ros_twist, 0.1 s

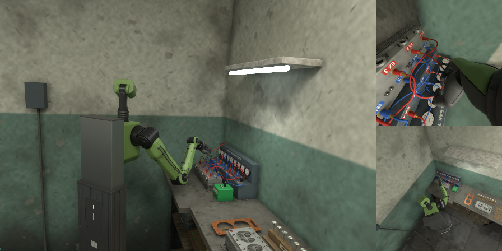R 623 -340 1006, 40 -73 -56, 87 50 -3, 14, tips 17 27 106, 17 68 107, 7 44 75, -10 40 66. Base. Camera -1016 -1002 1513, 87 46 -16, 48 -88 5

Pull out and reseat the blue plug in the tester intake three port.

twist: {linear: {x: 0.131, y: -0.045, z: 0.007}, angular: {x: -0.01, y: -0.09, z: -0.03}}
gripper: {position: 0.014}
thumb: {thumb_x: 0.000, thumb_y: 0.000, thumb_z: 0.000}
index: {index_x: 0.000, index_y: 0.000, index_z: 0.000}
middle: {middle_x: 0.000, middle_y: 0.000, middle_z: 0.000}
ring: {ring_x: 0.000, ring_y: 0.000, ring_z: 0.000}
cmd_vel: {linear: {x: 0.000, y: 0.000}, angular: {z: 0.00}}
